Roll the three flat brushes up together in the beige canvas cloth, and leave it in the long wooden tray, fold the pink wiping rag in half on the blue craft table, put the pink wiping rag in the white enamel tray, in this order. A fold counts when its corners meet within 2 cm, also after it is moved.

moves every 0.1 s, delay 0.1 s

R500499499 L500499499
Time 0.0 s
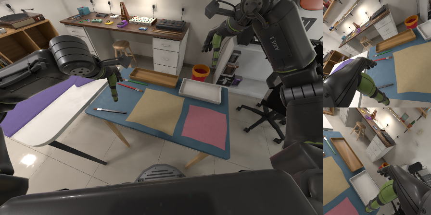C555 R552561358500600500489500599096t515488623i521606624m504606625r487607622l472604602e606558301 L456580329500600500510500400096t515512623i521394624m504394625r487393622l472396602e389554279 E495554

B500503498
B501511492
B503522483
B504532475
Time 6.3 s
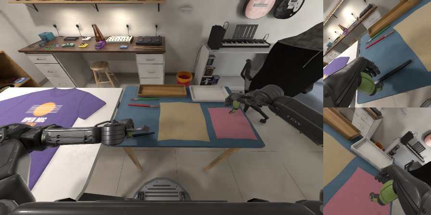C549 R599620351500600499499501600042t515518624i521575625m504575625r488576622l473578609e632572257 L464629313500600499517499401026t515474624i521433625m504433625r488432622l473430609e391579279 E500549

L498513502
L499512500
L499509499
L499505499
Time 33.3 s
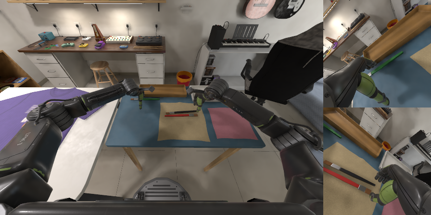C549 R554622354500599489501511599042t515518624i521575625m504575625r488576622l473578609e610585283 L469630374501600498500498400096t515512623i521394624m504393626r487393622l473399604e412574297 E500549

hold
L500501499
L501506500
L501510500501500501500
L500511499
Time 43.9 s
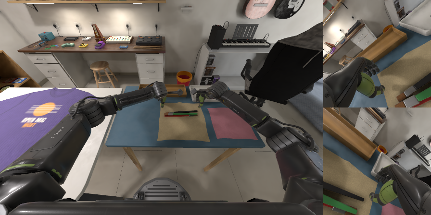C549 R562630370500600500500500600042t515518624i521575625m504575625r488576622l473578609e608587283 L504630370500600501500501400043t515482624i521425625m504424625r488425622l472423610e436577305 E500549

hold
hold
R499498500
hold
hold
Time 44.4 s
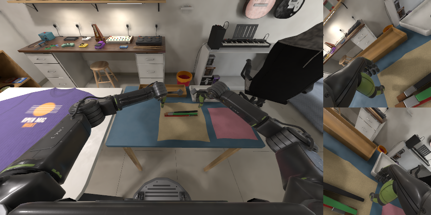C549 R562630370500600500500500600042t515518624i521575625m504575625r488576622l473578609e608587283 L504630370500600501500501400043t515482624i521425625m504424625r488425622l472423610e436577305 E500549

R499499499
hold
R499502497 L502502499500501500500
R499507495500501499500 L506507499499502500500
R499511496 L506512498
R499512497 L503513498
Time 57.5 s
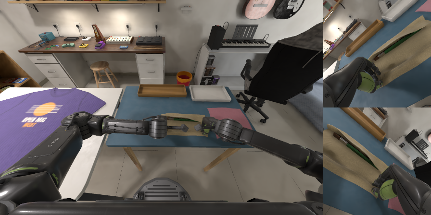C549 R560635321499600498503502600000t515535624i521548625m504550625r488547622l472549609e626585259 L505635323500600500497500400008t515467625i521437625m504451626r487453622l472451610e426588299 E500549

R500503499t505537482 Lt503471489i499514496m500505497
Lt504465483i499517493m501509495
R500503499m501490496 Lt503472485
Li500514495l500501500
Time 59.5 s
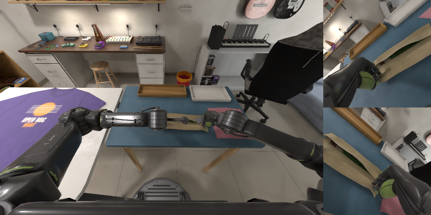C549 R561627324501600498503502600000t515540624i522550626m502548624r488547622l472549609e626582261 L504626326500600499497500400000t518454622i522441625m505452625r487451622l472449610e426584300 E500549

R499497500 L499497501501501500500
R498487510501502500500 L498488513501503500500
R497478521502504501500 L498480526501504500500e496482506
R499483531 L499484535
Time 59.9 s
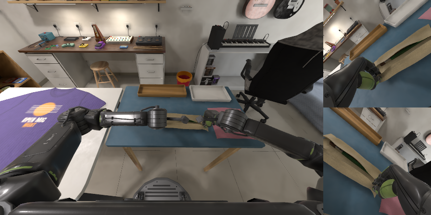C549 R560625326501600499504501600000t515540624i522550626m502548624r488547622l472549609e625582263 L504624328500600500495500400000t519454622i522441625m506451625r487451622l472449610e425583301 E500549

R502495535 L501493538
R502506533500501500500 L502504535
R502512529 L502512530
R501516523 L501517525
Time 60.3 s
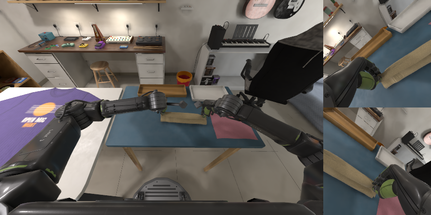C549 R561623342500600499508501600000t515540624i522550626m502548624r488547622l472549609e620585271 L504622345500600500493500400000t519454622i522441625m506451625r487451622l472449610e427579302 E500549

R501517520 L501518521
R501517518 L501518519e508503501
R501516517 L500517517
R501510510 L500510511
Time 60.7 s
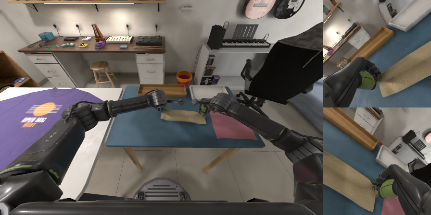C549 R561630350500600499508501600000t515540624i522550626m502548624r488547622l472549609e617587274 L505629354500600500493500400000t519454622i522441625m506451625r487451622l472449610e430580303 E500549

hold
hold
hold
hold
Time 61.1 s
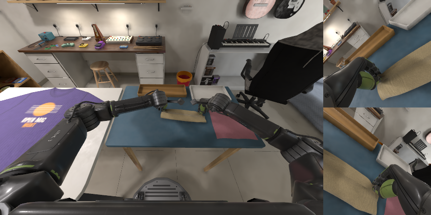C549 R562633353500600500508500600000t515540624i522550626m502548624r488547622l472549609e616588275 L505632357500600501493501400000t519454622i522441625m506451625r487451622l472449610e431581303 E500549

R499499500
Rt504529486i497483492m502495497r500503500l500502500 Lt500478488i498515494m499507495r500498500l500498500
Rt502509495i499499498m501506500r499511501l498512502 Lt498497497i499503498m498494499r500492500l498490501
Rt500487500i500518500m500521501r499522502l499523501 Lt497520502i499489500m498476502r499480501l499480501
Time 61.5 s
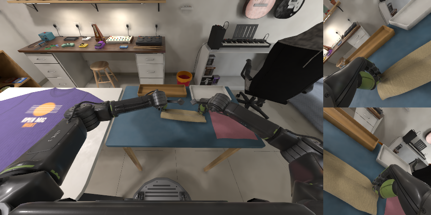C549 R562633353500600500508500600000t515540624i522551626m503549625r488548622l472550609e615588275 L505632357500600501493501400000t519454622i521440625m506451625r487450622l472448610e431581303 E500549

Rt500478501i499521500m501522501r500521500l501524500 Lt496529503i500485500m499474501r500479500l500478500
Rt500474502i498518499m502517500 Lt497529503i500485501m499480500
Rt500486501i499512500m501510500r501508499l502508499 Lt499514501m500492499r501490499l502493499
Rt500494500i500505500r500506499 Lt500506500i500498500l501496499
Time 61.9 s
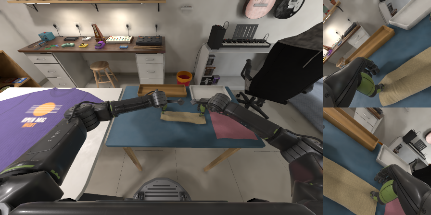C549 R562633353500600500508500600040t515518624i521573625m504573625r487572622l473576610e615588275 L505632357500600501493501400042t515482624i521425625m504425626r487428622l472424610e431581303 E500549

Rt500498500l500502499
hold
Rr500501500
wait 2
R499499500t500501500 L499499500
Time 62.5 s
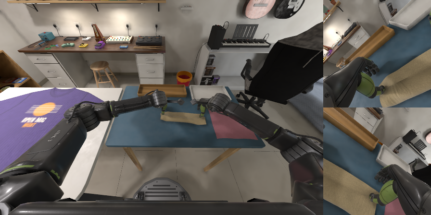C549 R562633353500600500508500600044t515517624i521575626m504575625r487576621l473578609e615588275 L505632357500600501493501400044t515483624i521425625m504424626r488424621l472422609e431581303 E500549

R499499502 L499499502500501500500t500500499
R499496504500499499500 L500496504
R500491505 L500490506t500499500
R500483504 L499482504
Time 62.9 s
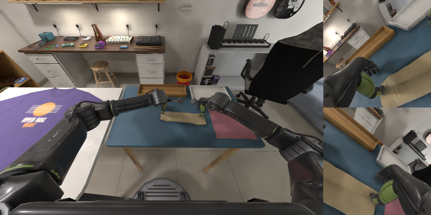C549 R562631355500600500507500600043t515518624i521575626m504575625r487576621l473578609e615588276 L506631359500600500492500400044t515483624i521425625m504424626r488424621l472422609e432580303 E500549

R500474501 L498474499
R500476490 L497477490
R500488476499500500500 L494490476499500500500
R500498474 L494498475
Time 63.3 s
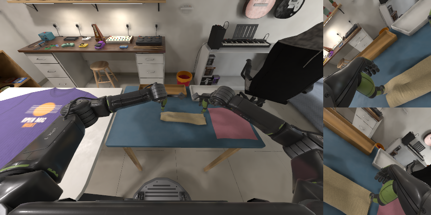C549 R562623352500600500507500600043t515518624i521575626m504575625r487576621l473578609e616585276 L505623356500600500492500400043t515482624i521425625m504424626r488424621l472422609e430577304 E500549

R500499486 L496500486
hold
R499499500
hold
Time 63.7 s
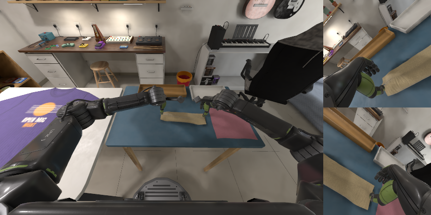C549 R562624348500600499507501600043t515518624i521575626m504575625r487576621l473578609e619584273 L504623352500600500492500400043t515482624i521425625m504424626r488424621l472422609e427578303 E500549

R501499492500501500500 L501499495499501500500
R504499480500504500500 L504499487499502500500e501498501
R505499478500504500500 L505499485500503500500
R502499487 L502498492500502500500
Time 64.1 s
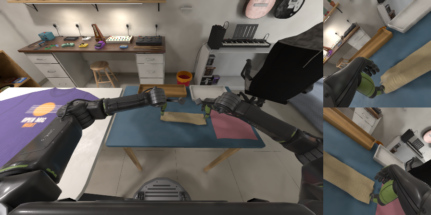C549 R564624341500600499511501599043t515518624i521575626m504575625r487576621l473578609e622583269 L505623348500600499489499401043t515482624i521425625m504424626r488424621l472422609e427578303 E500549

R500499497 L499499498
hold
hold
hold
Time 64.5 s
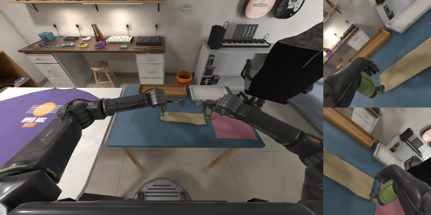C549 R564624341500600499511501599043t515518624i521575626m504575625r487576621l473578609e622583269 L505623347500600498489498401043t515482624i521425625m504424626r488424621l472422609e427578303 E500549

hold
R499498498 L500499498
hold
hold
hold
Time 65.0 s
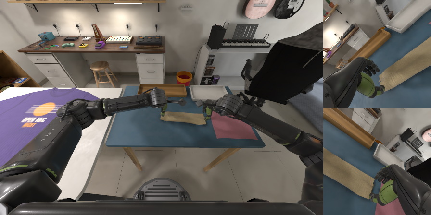C549 R564624341500600499511501599043t515518624i521575626m504575625r487576621l473578609e622583269 L505623347500600498489498401043t515482624i521425625m504424626r488424621l472422609e427578303 E500549

R500507499 L499507499
R500521499 L498521498
R500528499499500500500 L498528498
R499525499 L498524499
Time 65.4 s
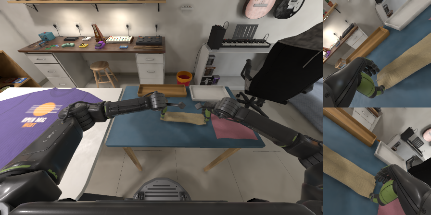C549 R564630341500600498511502599043t515518624i521575626m504575625r487576621l473578609e622584268 L505629347499600498489498401043t515482624i521425625m504424626r488424621l472422609e427580302 E500549

R499516499 L499514499
R499508499 L499505499
R499505498 L499502499
Rt500501500
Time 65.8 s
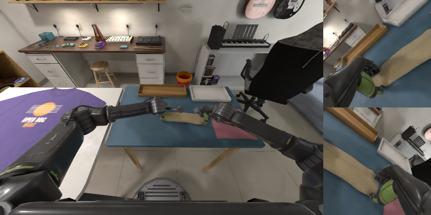C549 R565635341500600499511501599043t515518624i521575625m504575625r487576621l473578609e621587268 L505634347500600499489499401043t515482624i521424625m504424625r488424621l472422609e428584301 E500549

Lm500501500
L499502499
Ri500501500
hold
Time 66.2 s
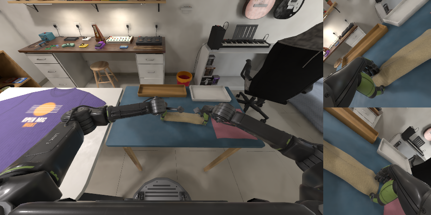C549 R565635342500600499511501599042t515518624i521575625m504575625r487576621l473578609e621587268 L505635348500600499489499401043t515482624i521425625m504425625r488424621l472422609e428584301 E500549

Li500500501
R500503498
L499503499500500500500
Ri500501501 L499503499501499500500
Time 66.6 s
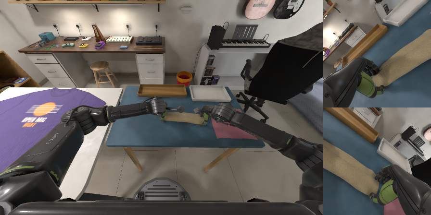C549 R565635342500600499511501599042t515518624i521575625m504575625r487576621l473578609e621587268 L505635348500600500489500401042t515482624i521426626m504425625r488424621l472422609e428584301 E500549

Lm500499500
hold
Ri500502501 Lt500499500
hold
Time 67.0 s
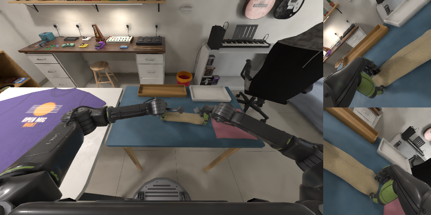C549 R565635342500600499511501599042t515518624i521575625m504575625r487576621l473578609e621587268 L505635348500600501490501401042t515482624i521426626m504425625r488424621l472422609e428584301 E500549

hold
Rt500502500i500499500m500499500r500499500l500498500 Lt500499500i500502499m500501500r500501500l500501500
Rt500505500i500494500m500495500r500495500l500494500 Lt500495500i500506499m500505500r500505500l500505500
Li500506500
Rt500505500i500494500m500495500r500495500l500494500 L499503498i500504500m500504500r500505500l500505500
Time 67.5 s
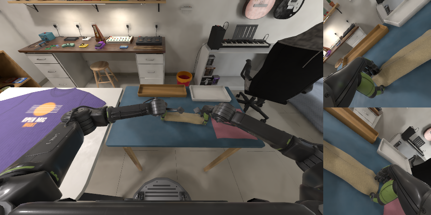C549 R565635342500600499511501599038t515520624i521573626m504572625r487573621l472574609e621587268 L505635348500600501490501401038t515481624i521428625m504427625r488427621l472425609e428584301 E500549

R499503497499500500500t500504500i500498499m500495500r500495500l500495500 Lt500495500i500505500m500504500r500505500l500505500
Rt500504500m500495500r500495500l500495500 Lt500496500i500505500m500504500r500505500l500505500
Rt500505500m500495500r500495500l500495500 Lt500495500i500505500m500504500r500505500l500505500
R499503498499500499500t500505500i500500501m500495500r500495500l500495500 Lt500495500i500506500m500504500r500505500l500505500
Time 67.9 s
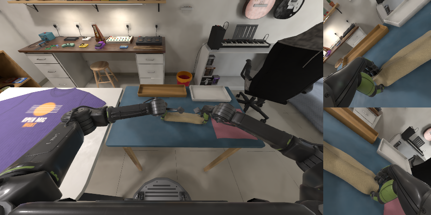C549 R564635342499600499511501599031t515523625i521572625m504567625r487567621l472568609e621587268 L505635348500600501490501401031t515477625i521431626m504432625r488433621l472431609e428584301 E500549

Rt500506500i500501500m500495500r500495500l500495500 Lt500495500i500507500m500504500r500505500l500505500
Rt500506500m500494500r500495500l500495500 Lt500494500i500502500m500504501r500505500l500505500
Rt500507500m500494500r500495500l500496500 L499503498500500501500t500494500i500501499m500505500r500505500l500505500
R500503498500500500500t500507499m500494499r500495500l500496500 Lt500494500m500505500r500505500l500505500
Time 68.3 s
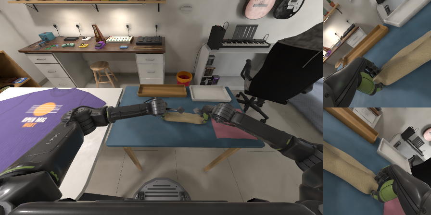C549 R564635342500600499511501599027t515526625i521573625m504563626r487561621l472562609e621587268 L505634348500600501490501401024t515473625i521433626m504436625r488439621l472437609e428584301 E500549

Rt500508499m500493499r500495500l500495500 Lt501493500m500506500r500505500l500505500
R500503499t499503499m500493499r500495500 Lt501493499m500505500r500505500l500505500
Rr500495500l500495500 Lt501492499m500506499r500505500l500505500
Rm500495500r500495500l500495500 Lt500491499m500506499r500505500l500505500
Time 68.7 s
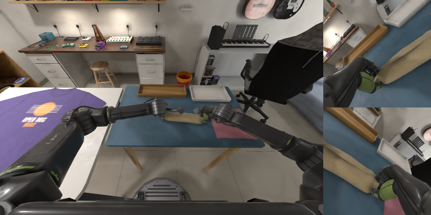C549 R564635341500600500511500599019t516531625i521574625m504556625r487555622l472557609e621587268 L505634348500600502490502401018t515470625i521433625m504441626r488445622l472443609e428584301 E500549

Ri500501501m500495500r500495500l500495500 Lt500496499m500501499r500503500l500504500
Rm500494500r500495500l501495500 Lt502482494i500507498m500505497r500496500l501496500
R499503498m500496500r500499500l500498500 L498503499t503469487i500515496m500509496r500496500l501496500
Rt501517495i500492498m501496497r500507500l501508500 Lt505463482i499519494m501512495
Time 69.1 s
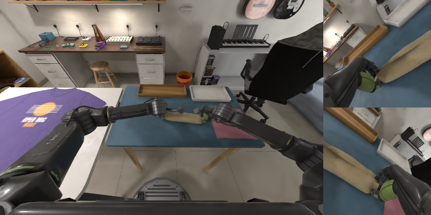C549 R565635342500600500511500599018t515530625i521574626m503551626r487549622l472551609e621587268 L505635348500600502490501401014t515467625i521434625m504443625r488448622l472447609e428584301 E500549

Rt503529489i500484496m501493495l500508500 Lt504471485
Rt504536484i499480495m501491495
Li500515495
L499503499
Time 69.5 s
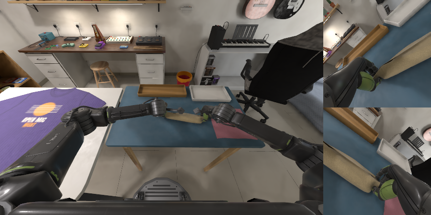C549 R564635341500600500511500599003t517541622i521570625m503549624r487555622l472557609e621587267 L505635348500600502490502401000t517456622i520438624m505445625r488445622l473443609e428584301 E500549

Rt503516492i500483496m501495498r500498500l500498500
Rt503516492i500483495
Ri499482495m501495498r500498500 Lt502474486
Rt502516491i499481494r500498500l500498500
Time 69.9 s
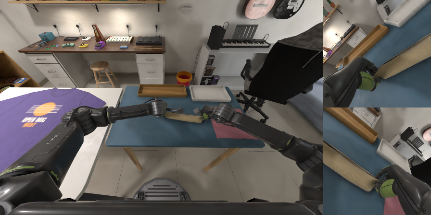C549 R565635342500600501511500599000t517552618i521570625m504542622r487555622l472556609e621587267 L505635348500600502490502401000t517456622i520438624m505445625r488445622l473443609e428584301 E500549

R499502498 L499501498
R499496497498500500500m500496498 L499495498499501500500
R499490497 L499489498499501499500i500516494
R500484498499499500500t502515492i499482495 L498483499r500501500
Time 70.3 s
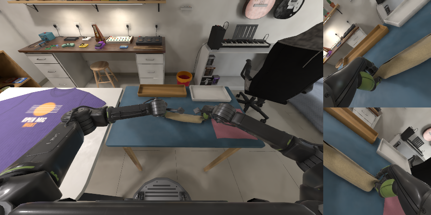C549 R564634341500600499511501599000t518552618i522569625m506541622r487553622l472554609e621586267 L505633347500600501489501401000t517455622i520437625m505444625r488445622l473443609e427584301 E500549

R501482498t499508496i499487496m499500500 L497482499m500511495
R500488498t498502500i499490498m499502502 L497488499
R500495499t499503499m499502501 L498496499
Rt500505498i499489497r500499500 Ll500501500
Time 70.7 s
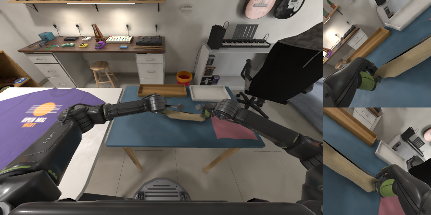C549 R565629340500600499510502599000t517551619i521568625m505540622r487553622l472554609e622584268 L505628347500600501489501401000t518455622i520437625m504444625r488446622l473443609e426582301 E500549

Rt500507497i499489497m500501500l500499500
Rt500508496i499488497
Rm500499500
Rt501511494i499486496
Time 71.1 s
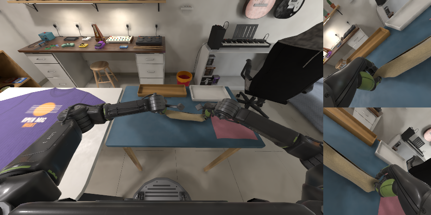C549 R565629340500600498510502599000t517551619i521568625m505541622r487552622l472554609e622584268 L505628347500600501489501401000t518455622i520437625m504444625r488446622l473444609e426582301 E500549

Rt501514492i499484495m500498499
Rt502517490i499483494m501497498
Rt502517490i500482494
hold
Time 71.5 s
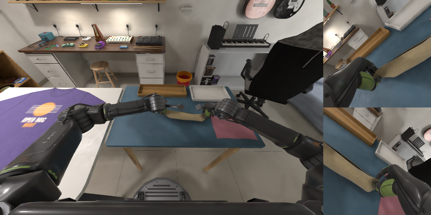C549 R565629340500600498510502599000t517553618i520567625m505539621r487552622l472553609e622584268 L505628347500600501489501401000t518455622i520437625m504444625r488446622l473444609e426582301 E500549

hold
Rr500499500 L499499499500500500500
hold
R499498499 L499497499
R499486502 L499486502499500500500
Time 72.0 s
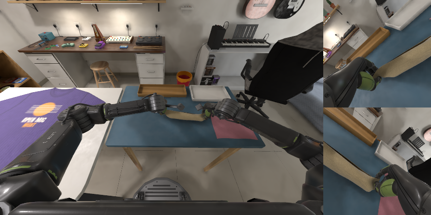C549 R565629340500600498510502599000t517554618i522567625m505538621r487551622l472553609e622584268 L505628347500600501489501401000t518455622i520437625m504444625r488446622l473444609e426582301 E500549

R499471506500501500500 L499473506
R491470515500500500500 L490471513500498500500
R480478524501498499500 L479478520501497500500e489484502
R471489531503497499500 L469489526502497500500
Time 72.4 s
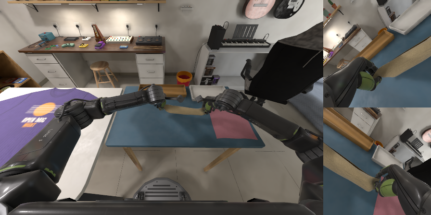C549 R562619345500600499510501599000t517554618i522567625m505538621r487551622l472553609e620582272 L502619351500600500490500400000t518455622i520437625m504444625r488446622l473444609e426578303 E500549

R467497534504497500500 L464497528503496500500
R466501534504496500500 L462501528504496499500
R467501534504496499500 L462502528504496499500
R467501535504497499500 L463502529504496500500
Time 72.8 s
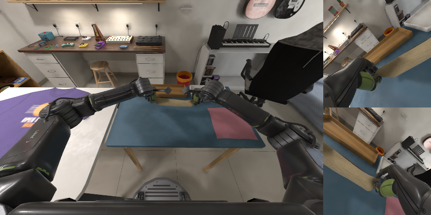C549 R546618362500600504504496600000t517554618i522567625m505538621r487551622l472553609e605585288 L485618365500600505496505400000t518455622i520437625m504444625r488446622l473444609e416575299 E500549

R469502536504497500500 L465503531504496500500
R474504537504497500500 L472504533505496500500e497498499
R481504538505497500500 L480504535505497500500e505498503
R490505538505499500500 L489504535505499500500e512500506
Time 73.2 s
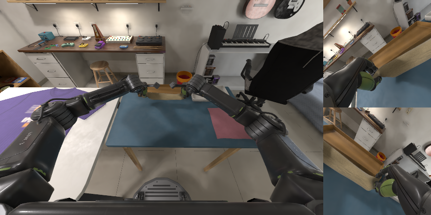C549 R535620376500600508500492600000t517554618i522567625m505538621r487551622l472553609e594585295 L474620377500600510501510401000t518455622i520437625m504444625r488446622l473444609e414575298 E500549

R496506537505500500500 L496505534505500500500
R499506536505500500500 L499505534505500500500
R501506536505500500500 L500505534504500500500
R502507531505500500500 L500507529504500500500
